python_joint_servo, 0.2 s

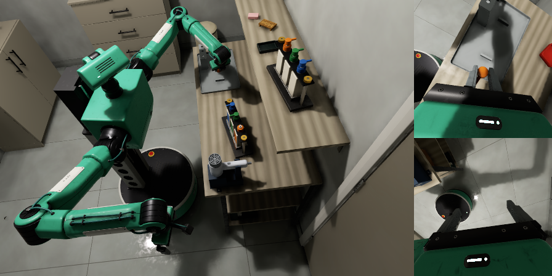R joints 18 116 -8 105 117 -95 10, 403 -564 331, 0 0 -100, 0 -100 0, 110. L joints 117 64 -118 115 -92 111 -13, 469 439 180, -19 47 -86, 87 48 7, 25. Torso joints 528. Base. Camera 650 -773 1250, -15 55 -82, 99 11 -10
right.servo_j([0.313, 2.032, -0.132, 1.826, 2.049, -1.651, 0.171])
right.gripper.move(0.110)
left.servo_j([2.041, 1.109, -2.058, 2.009, -1.598, 1.937, -0.234])
left.gripper.move(0.025)
torso.move(0.528)
base.move(0.000, 0.000, 0.000)

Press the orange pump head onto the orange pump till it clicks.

right.servo_j([0.315, 2.031, -0.134, 1.827, 2.049, -1.650, 0.171])
left.servo_j([2.105, 0.961, -2.093, 2.061, -1.552, 1.929, -0.255])
left.gripper.move(0.016)
